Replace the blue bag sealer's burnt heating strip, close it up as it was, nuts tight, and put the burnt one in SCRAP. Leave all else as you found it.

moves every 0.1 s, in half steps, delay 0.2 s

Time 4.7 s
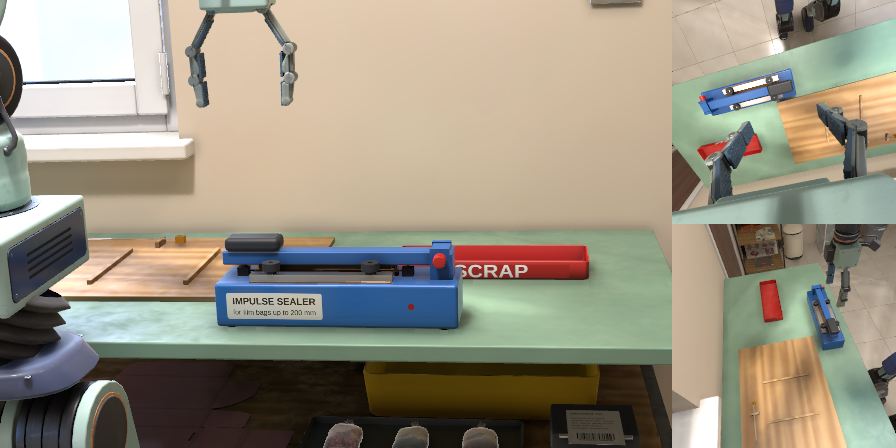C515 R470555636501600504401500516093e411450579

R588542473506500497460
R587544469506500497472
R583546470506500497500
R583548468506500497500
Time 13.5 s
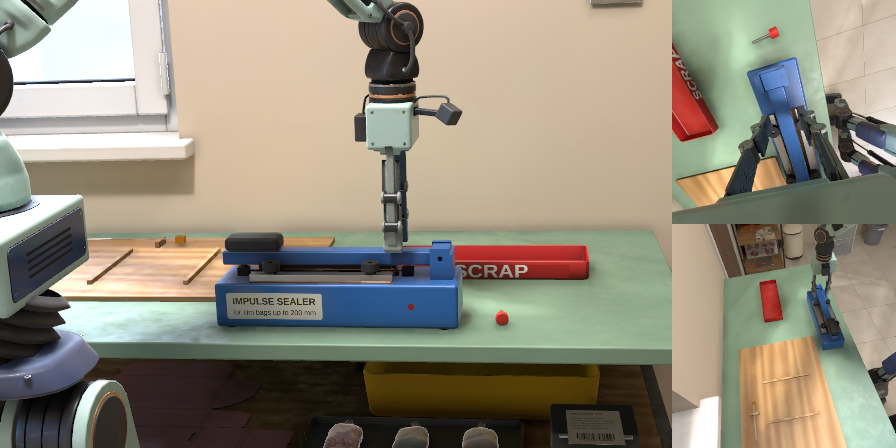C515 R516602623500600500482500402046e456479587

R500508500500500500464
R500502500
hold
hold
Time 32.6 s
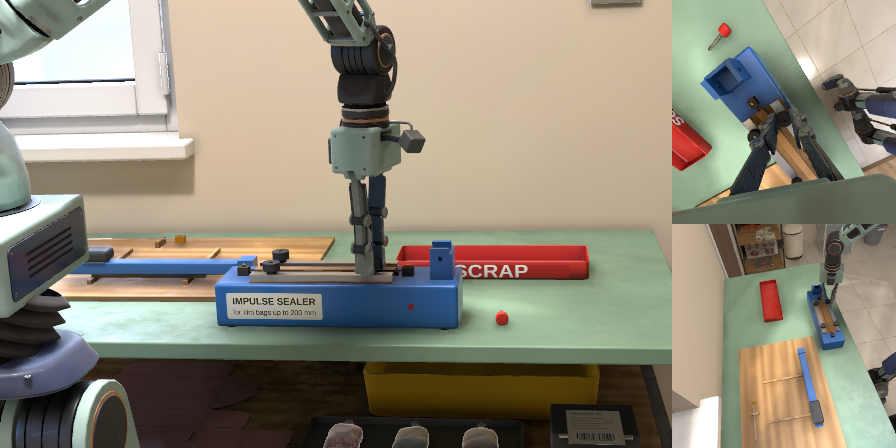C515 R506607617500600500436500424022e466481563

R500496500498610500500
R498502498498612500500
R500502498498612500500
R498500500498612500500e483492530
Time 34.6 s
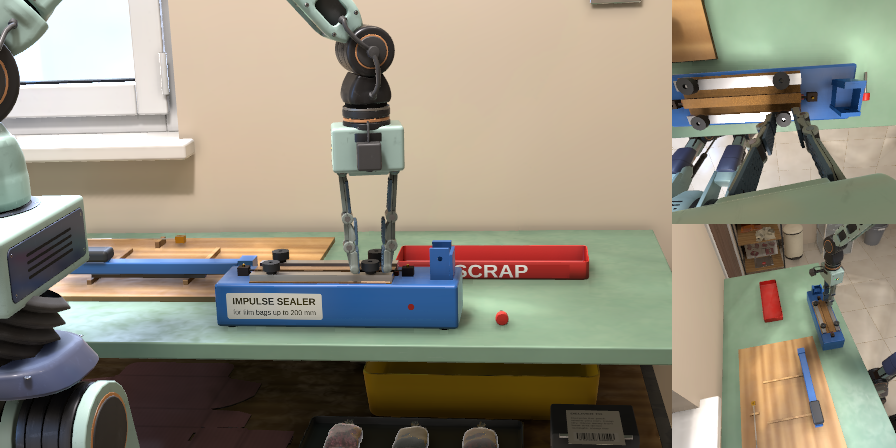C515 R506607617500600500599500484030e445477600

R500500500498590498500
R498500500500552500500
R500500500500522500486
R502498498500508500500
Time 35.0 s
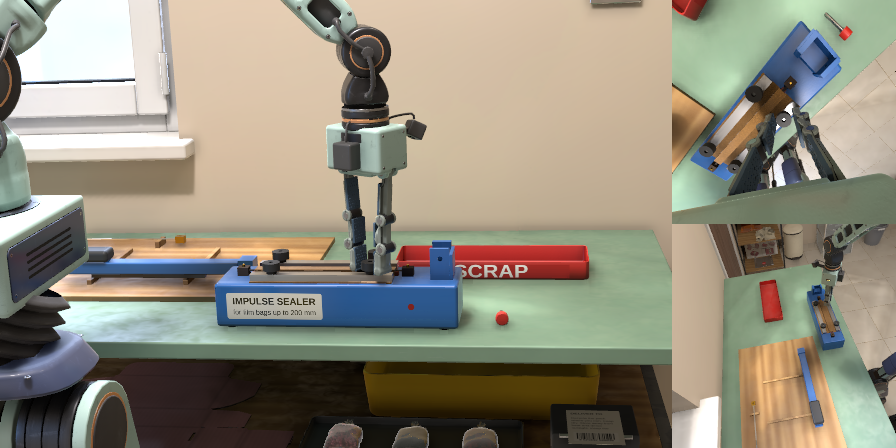C515 R506607617500600500570500428030e441479606

R500498500
R500498500500500500500
hold
hold
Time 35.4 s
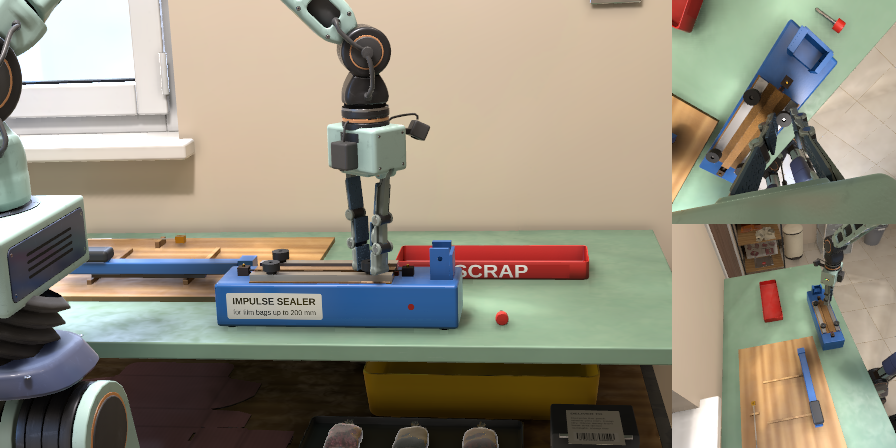C515 R506607617500600500567500425023e441479606

R500498500500500500490
hold
hold
hold
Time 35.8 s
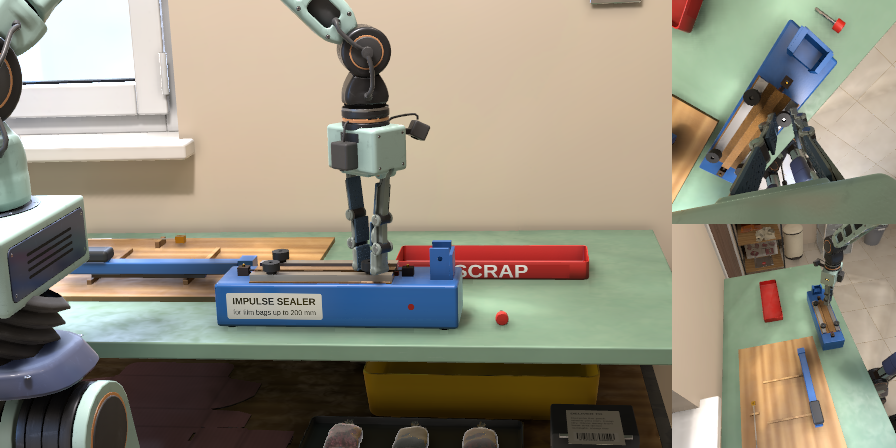C515 R506607617500600500567500425022e441479606

hold
hold
R500496498
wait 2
R500496498500454500500
R500496498500406500500e519486466
R500496498502388500500
R500496498502388500500
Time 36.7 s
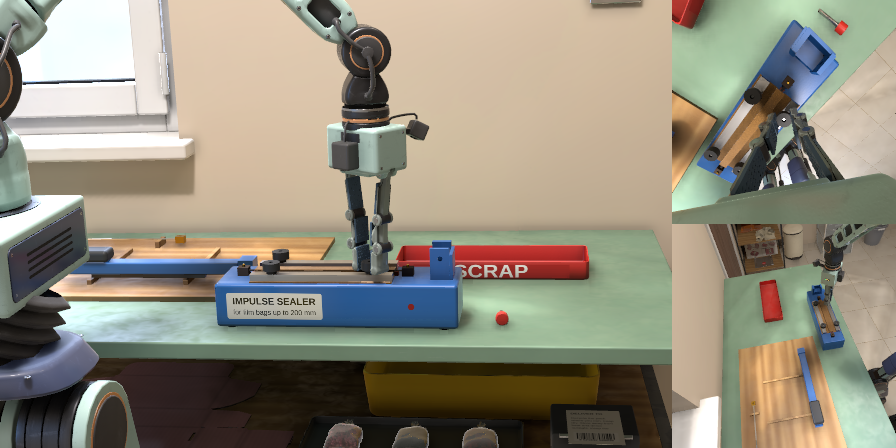C515 R506607617500600499582500443022e443478603

R500496498502388500500
R500496498502386500500
R500496498502386500500
R500496498502388500500
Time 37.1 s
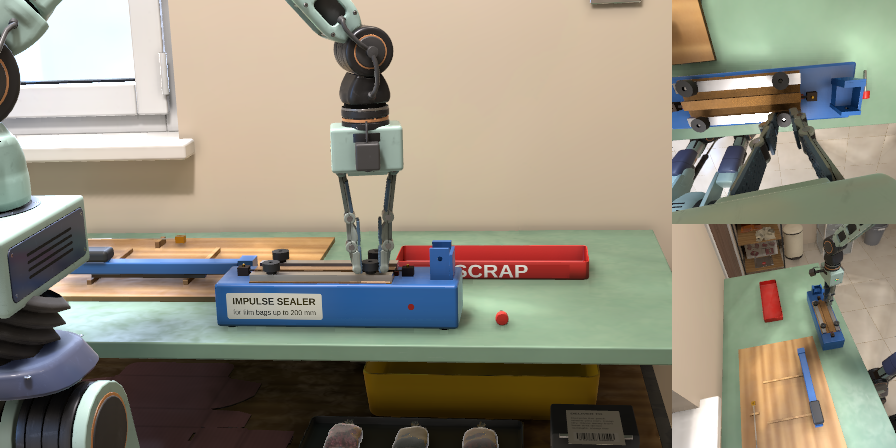C515 R506607617500600499598500522022e447476596

R500496498502388500500
R500496498502388500500e522496458
R500496498502388502500
R500496498502388502500
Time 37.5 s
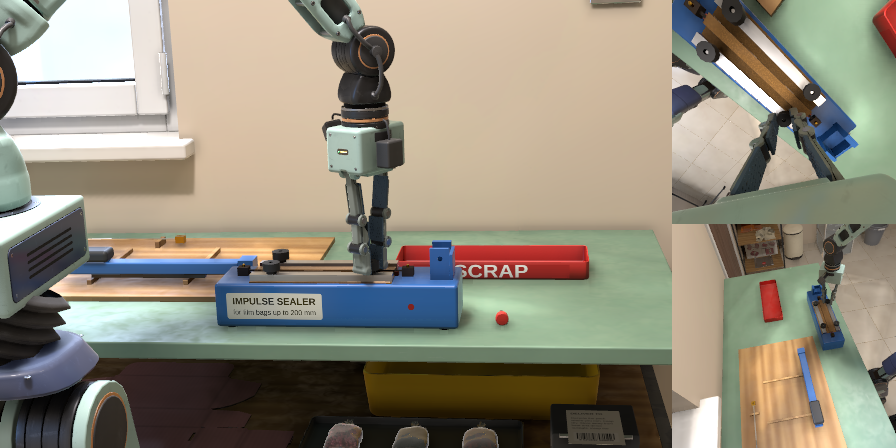C515 R506607617500600499548501587022e451475589

R500496498502388502500
R500496498502388500500
R500496498502388502500
R500496498502390502500e524506457
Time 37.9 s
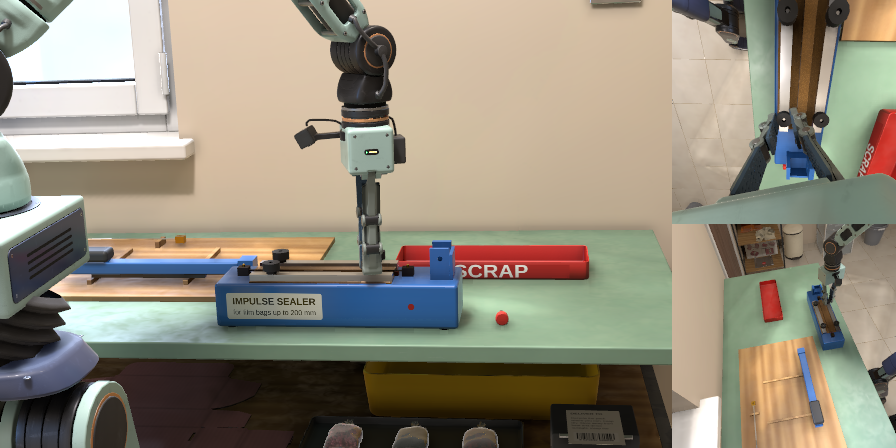C515 R506607617500600499467501594022e455475582

R500494498502390502500
R500494498502388502500
R500494498502386502500
R500494498502386502500
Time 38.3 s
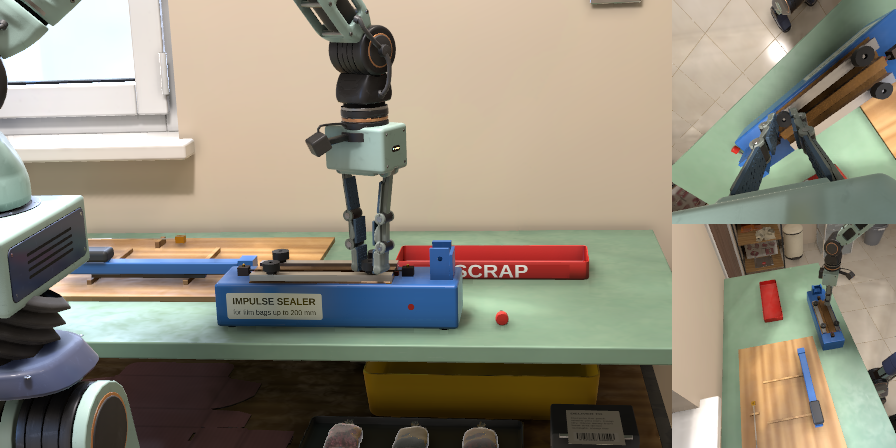C515 R506607617501600499408501540022e460476574

R500494498502390502500
R500494498502388502500e522516458
R500494498500388502500
R500494498500388500500
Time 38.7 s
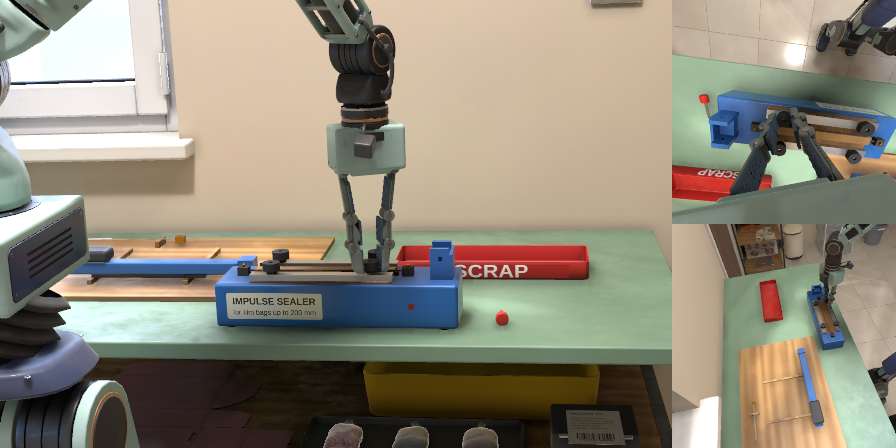C515 R506607617500600500410500457022e464479566

R500494498502390500500
R502494498502394500500e518522462
R502494498502428500500
R502494498502476500510
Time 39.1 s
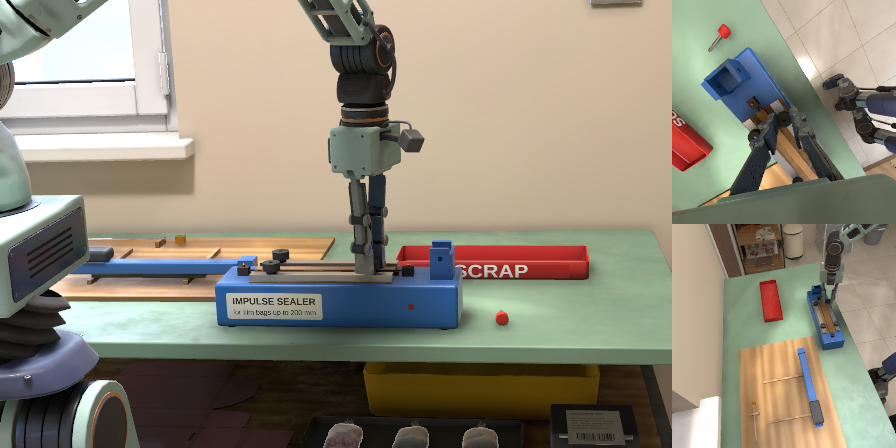C515 R506607617500600499471499404022e468484559

R500494498500536500508
R500494498500586500500
R498496502500608500500
R498502502500614502500
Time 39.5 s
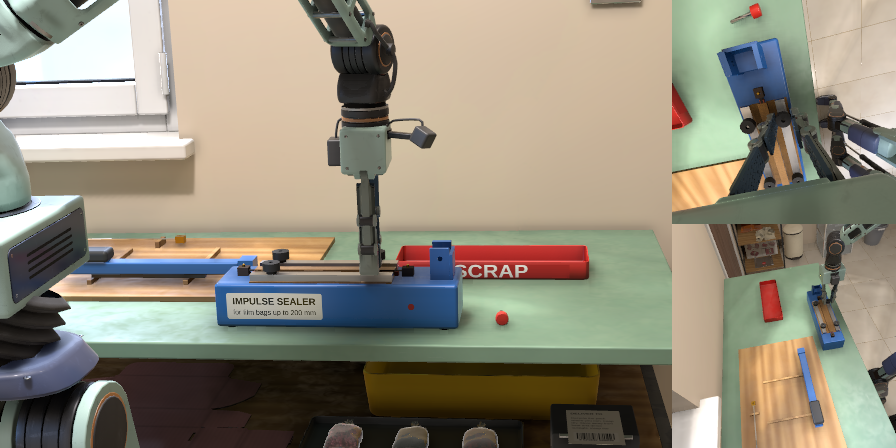C515 R507607617501600499472499404030e467482561

R498502502500614502500e485486530
R500500500498610500500
R500500500498610500500
R500500500498612500500
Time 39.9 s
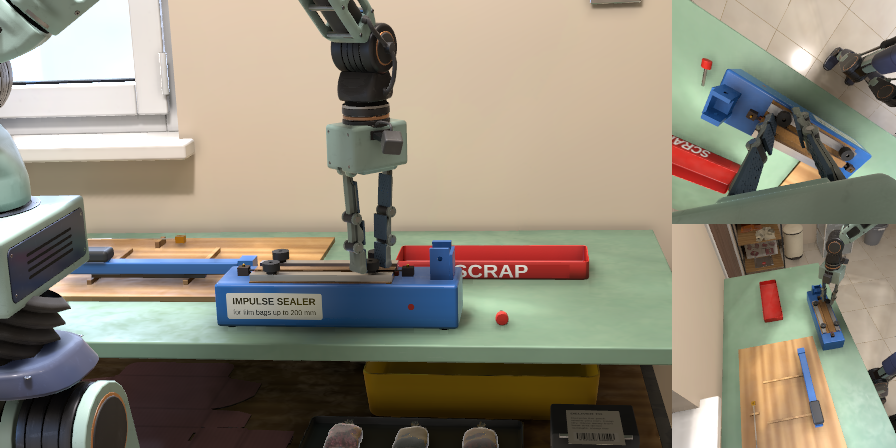C515 R506606617500600500410500456030e463479568

R500500500498612500500
R498500500498612500500
R500500500500612500500e483492530
R500500500500612500500
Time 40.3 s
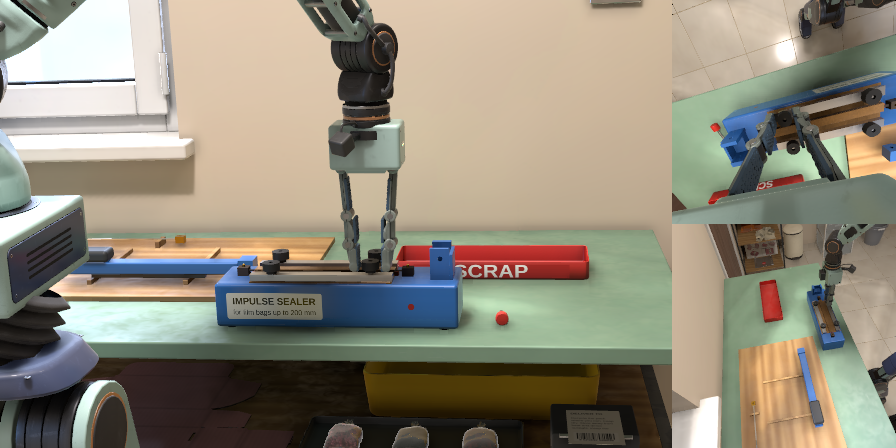C515 R506607617500600499407500537030e459476576

R500502500498612500500
R498500502498612500500
R500500500498612500500e483496530
R500500498498610500500
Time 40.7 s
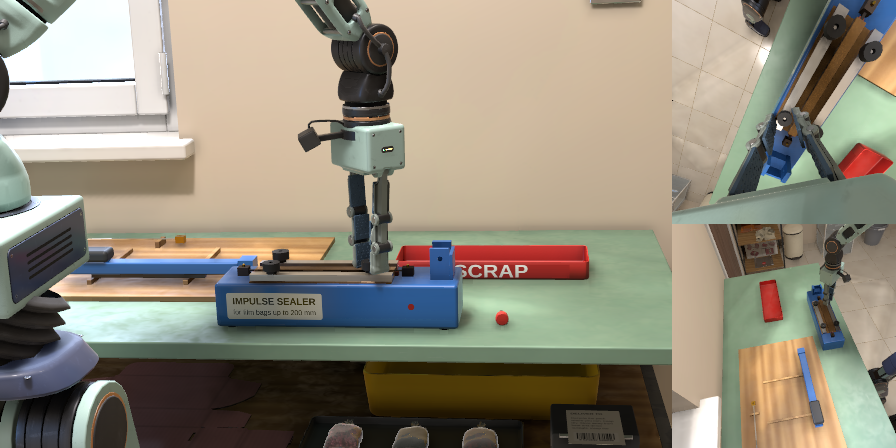C515 R506607617500600500466500594030e455475583

R500502498498614500500
R500500502498612500500
R500500500498610498500
R500500500498610498500
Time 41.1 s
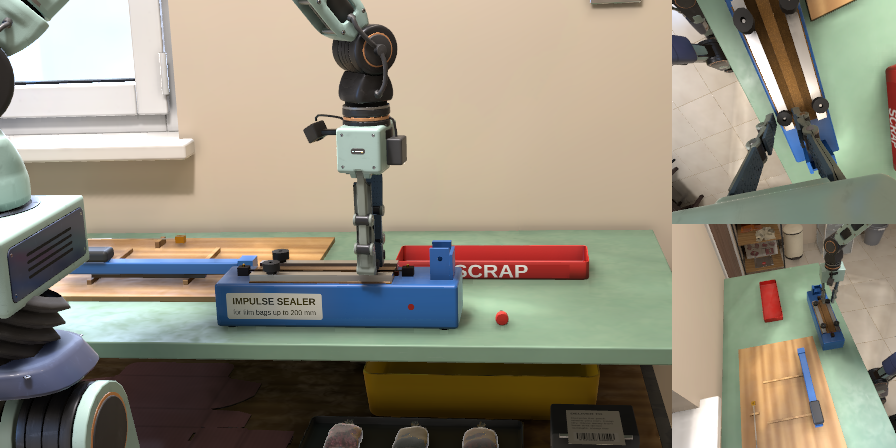C515 R506607617500600500547501588030e451475590

R500500500500610500500
R500500500500610500500e485506528
R500502500498612500500
R498502500498610500500
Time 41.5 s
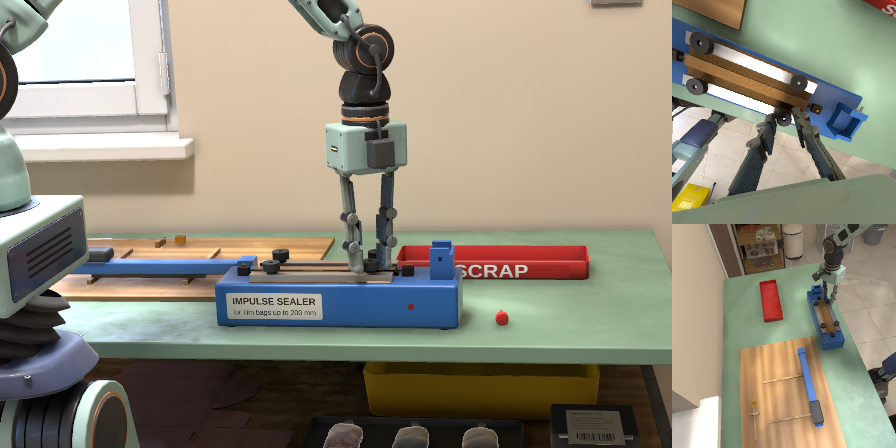C515 R507606617500600500597500524030e446476597

R500500500498612500500
R500500500498606500500
R500500500500572500500
R500500500500534498486
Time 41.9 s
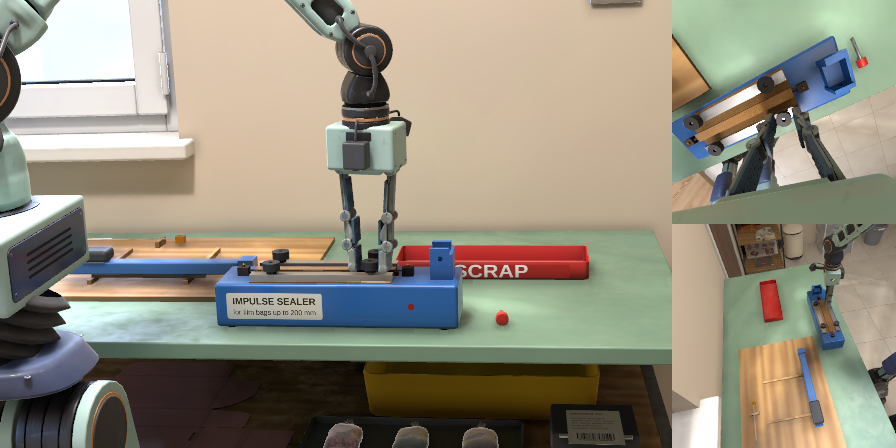C515 R506606617500600500584500446030e442478605

R500498498500512500500
R500498500500506500500
hold
hold
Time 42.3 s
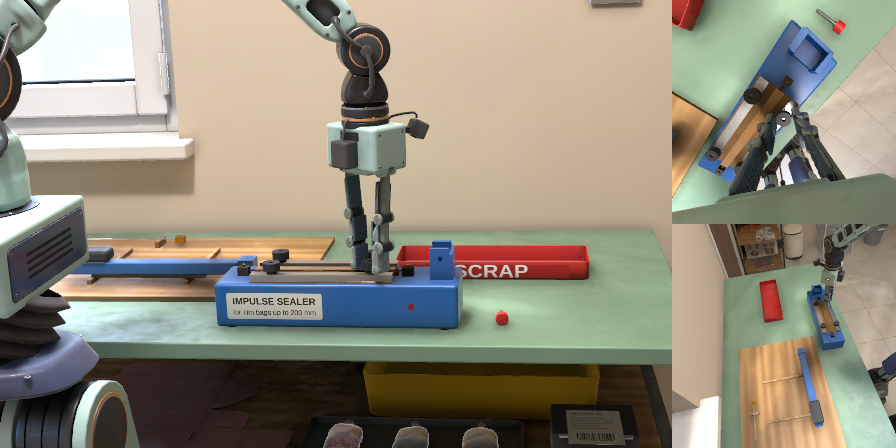C515 R506606617500600500567500426024e441479606

hold
R502500500500500500490
hold
hold
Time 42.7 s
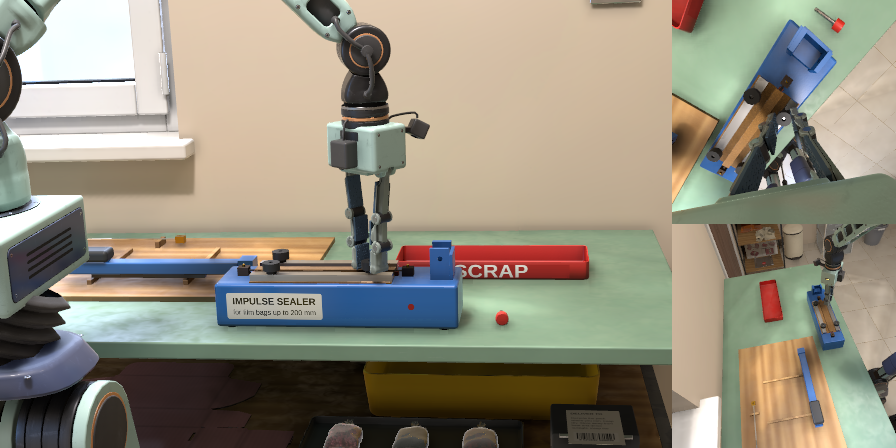C515 R506606617500600500567500425023e441479606

R502500500500452500500e510492481
R502500500500406500500
R502500500502388500500
R500500500502388500500
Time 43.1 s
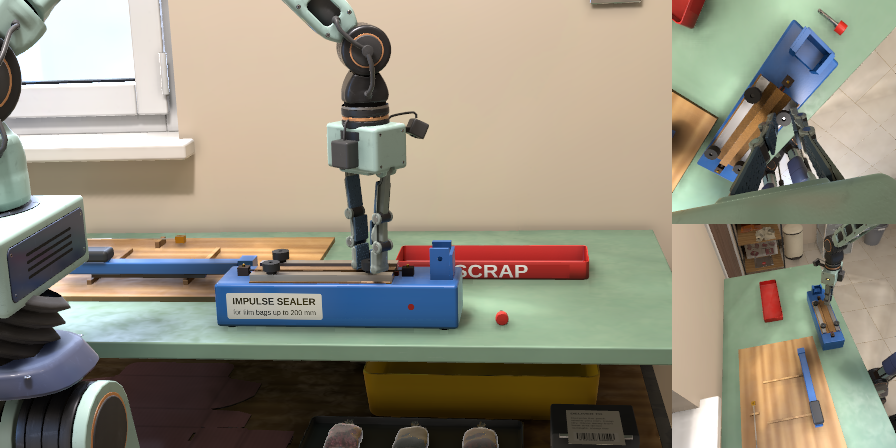C515 R506606617500600499582500443023e443478603

R500498500502388500500
R500498500502388500500
R500498500502386500500e524492457
R500498500502386500500
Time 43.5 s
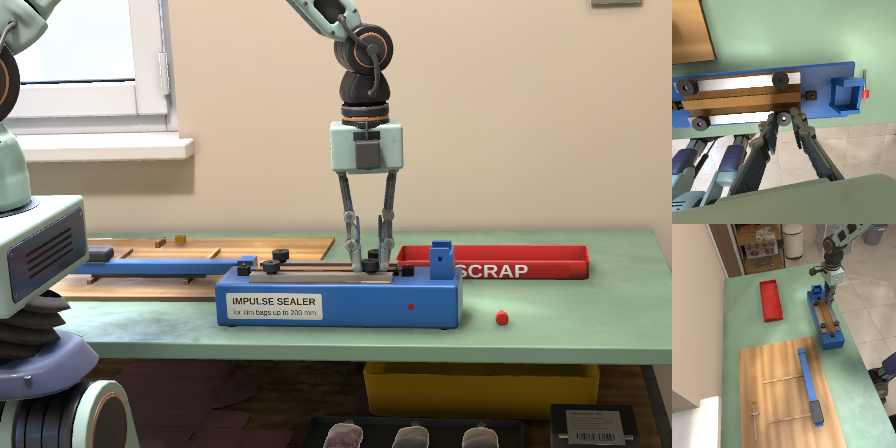C515 R506606617500600499598500522023e447475596

R500498500502386502500
R500498500502388502500
R498498500502388502500
R498498498502388500500
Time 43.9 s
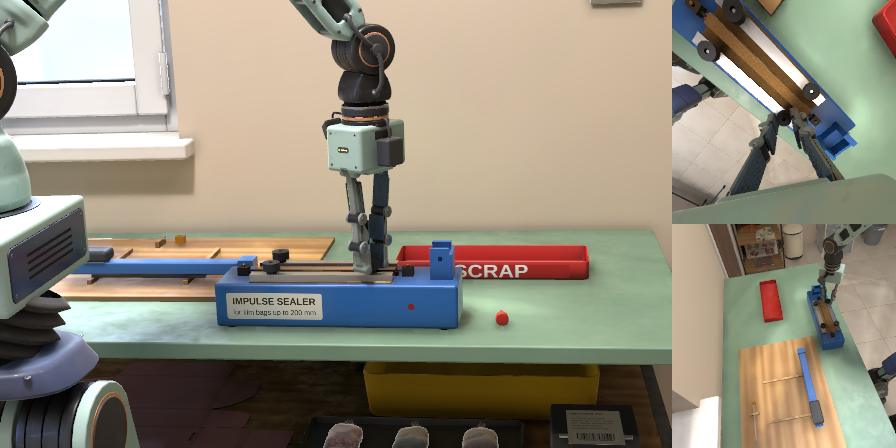C515 R507606617500600499548501587023e451475588

R498498498502388500500
R498498498502386502500
R500498498502386502500e526506457
R500498498500390502500
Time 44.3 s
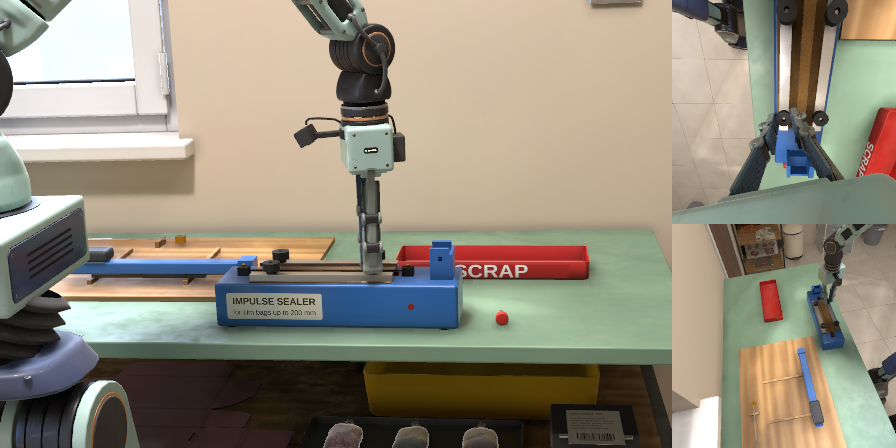C515 R506607617501600499467501594023e455475582

R500498498500390502500
R500498498502388502500
R500498498502388502500
R500498498500388502500e522514458
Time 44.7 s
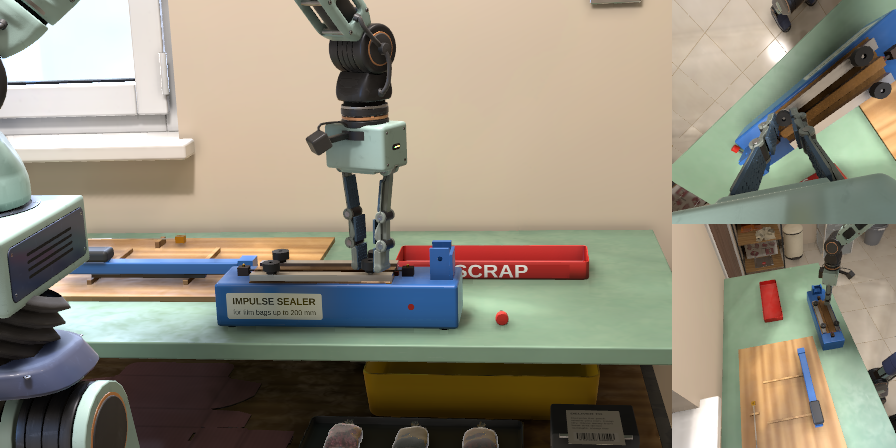C515 R506607617500600499408501539023e460476574

R500498498500390500500
R500496498502386500500
R502496498502386502500
R502496498500388500500
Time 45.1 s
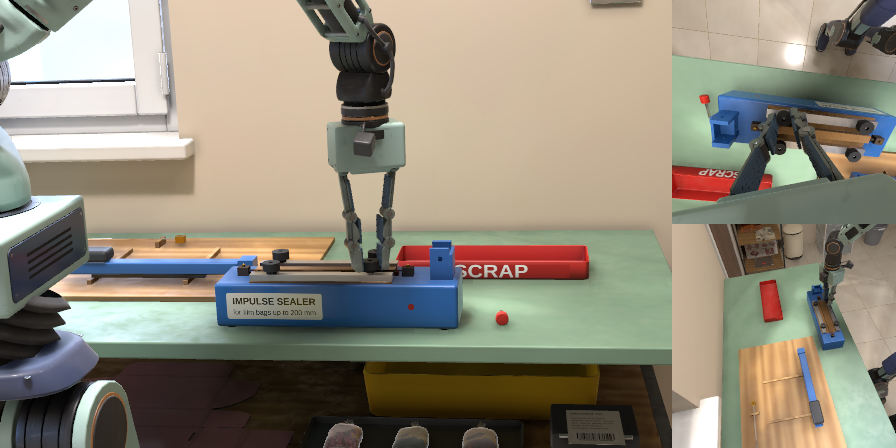C515 R506607617500600499409500458022e464479566

R502496498502390500500
R502496498502394500500
R502496498502428500500
R502496498500474500510
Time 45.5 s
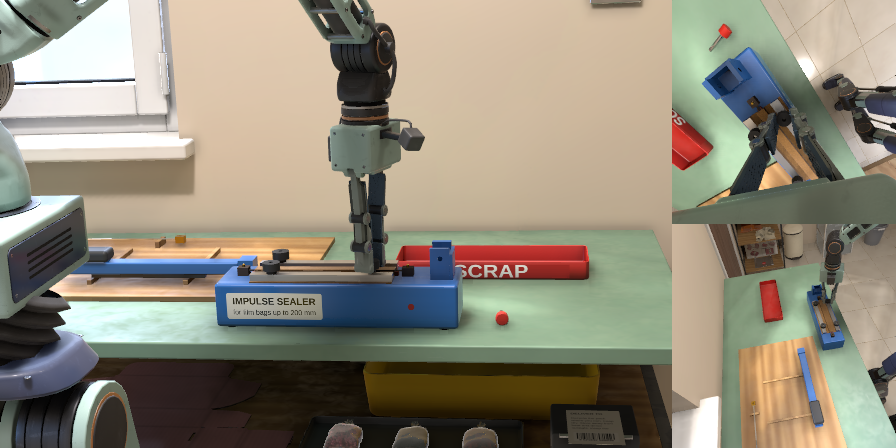C515 R506607617500600499471499404022e468483559

R502496498500536500508e496494504
R500498498500586500500
R496502502500608500500
R498502502498610500500
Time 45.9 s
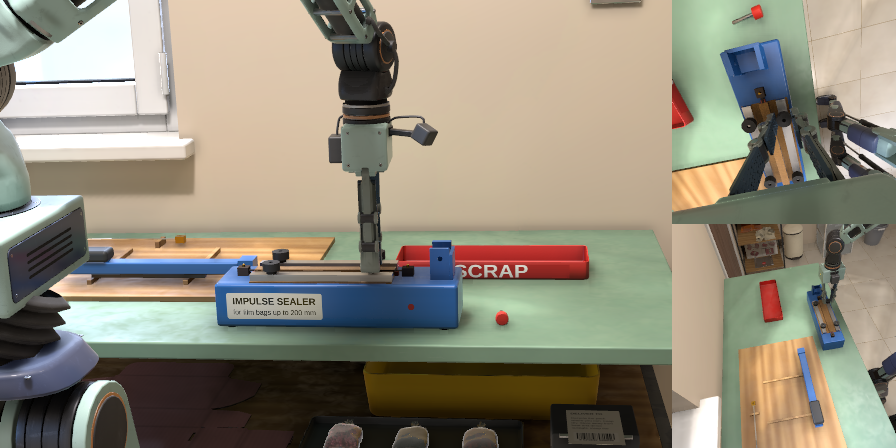C515 R507606617500600499471499404030e467482560

R500500500498614500500e483484532
R500500500500612500500
R498500500500612500500
R498500500498610500500
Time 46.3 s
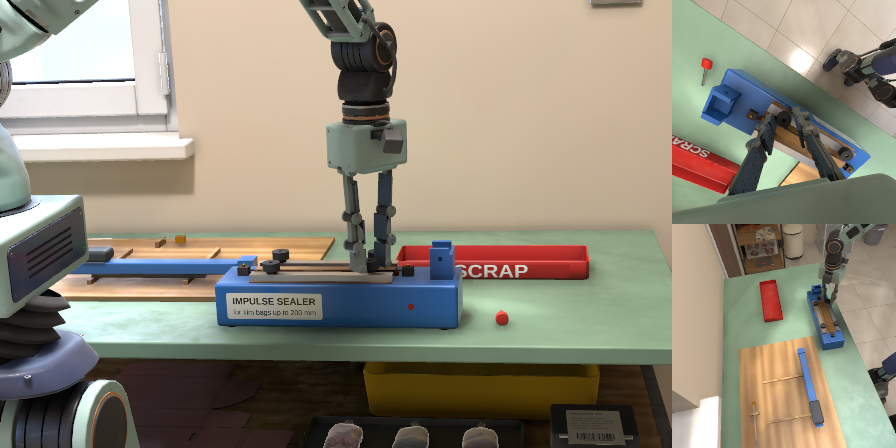C515 R507606617500600500410500457030e463478567

R500500502498610500500
R500500500498612500500
R500500500498612500500
R500500500500612500500e483494530
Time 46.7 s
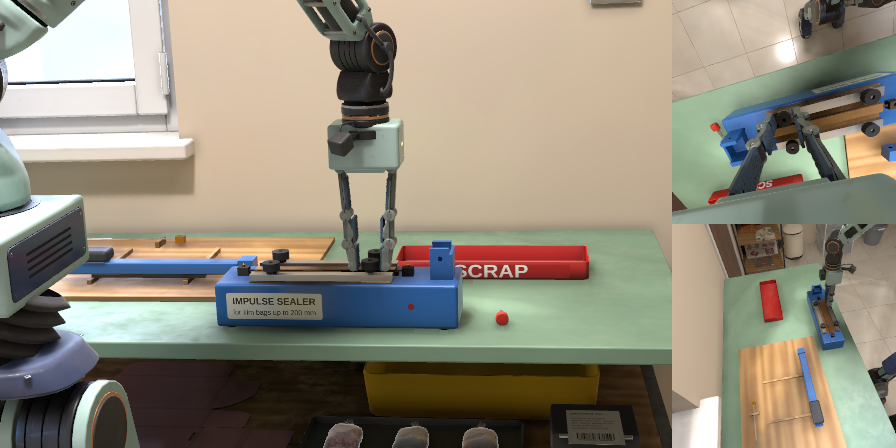C515 R506606617500600500407500537030e459476575

R500500500500612500500
R500500500498610500500
R500500502498612500500
R500500500498612500500
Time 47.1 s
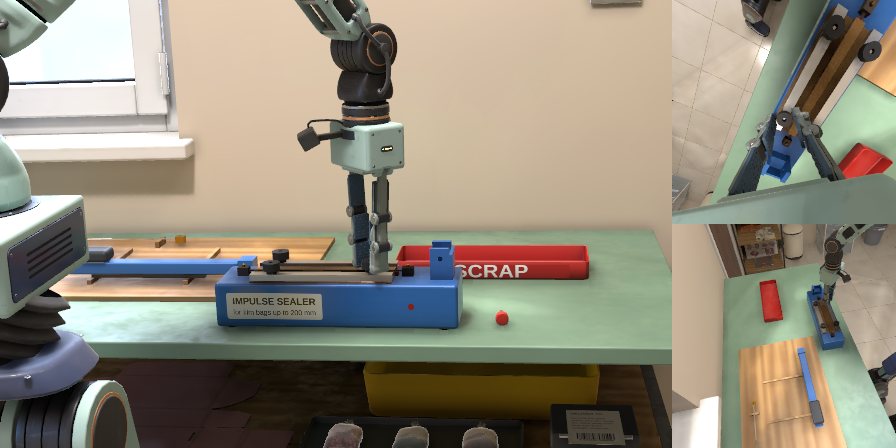C515 R506606617500600500466500594030e455475582

R500500498498610500500e483500528
R500500500498610500500
R500502500498612500500
R500502500498614498500
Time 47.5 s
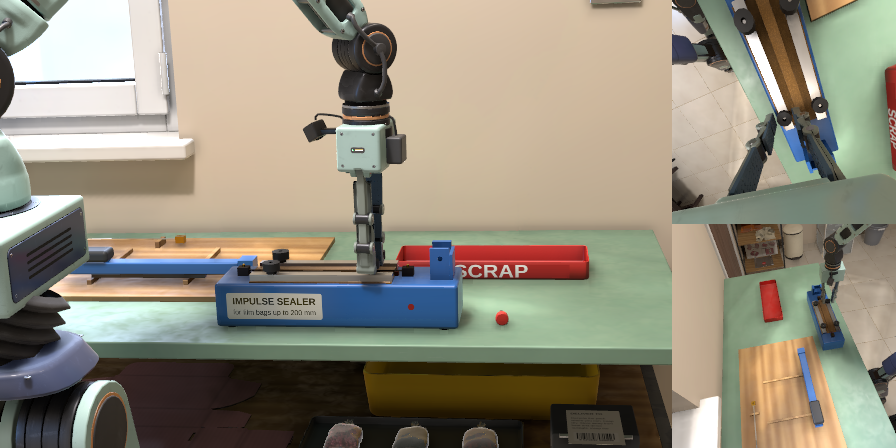C515 R506606617500600500546501589030e451475589

R500500500500610498500
R500500500500610500500
R500500500498612500500
R500502500498612500500e483508532
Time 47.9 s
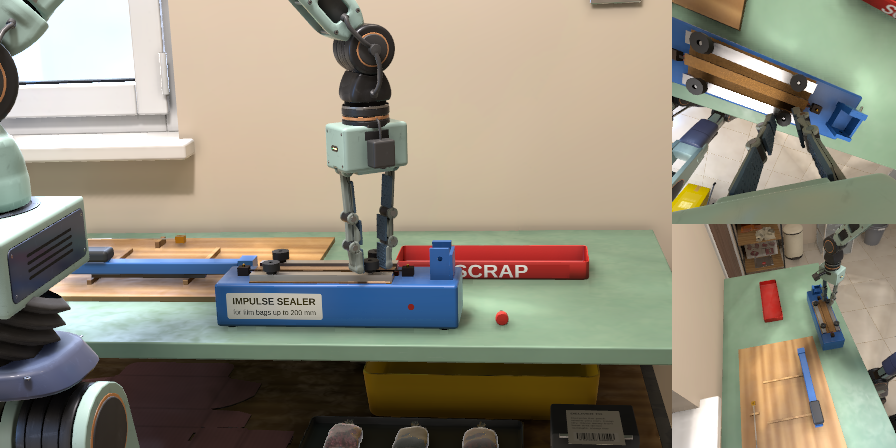C515 R506606617500600500597500525030e446476597

R498502500498612500500
R500500498500604500500
R500500502500570500500
R500500500498534500486
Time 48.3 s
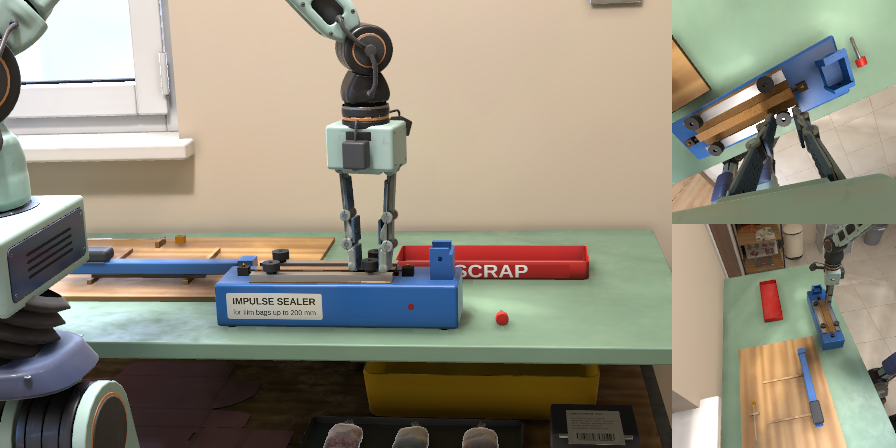C515 R506606617500600500584500445030e442478604

R502500500498514500500
R500498500
R500498498500502500500
hold
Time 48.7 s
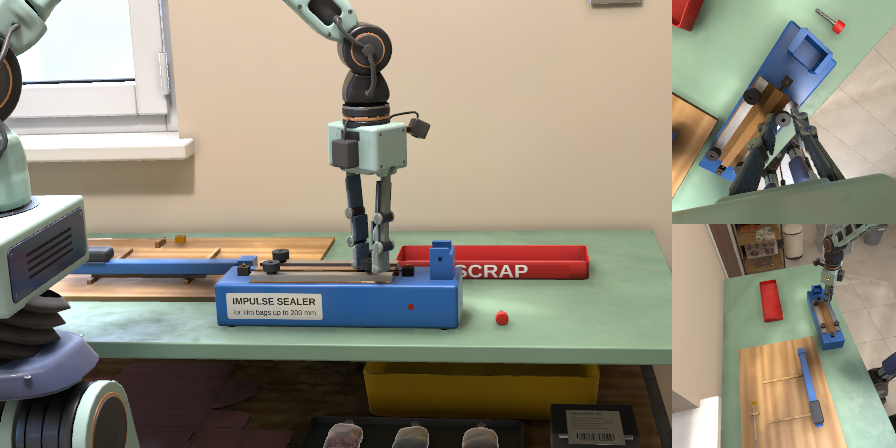C515 R506606617500600499567500426023e441479606

hold
R500498498500498500492
hold
hold
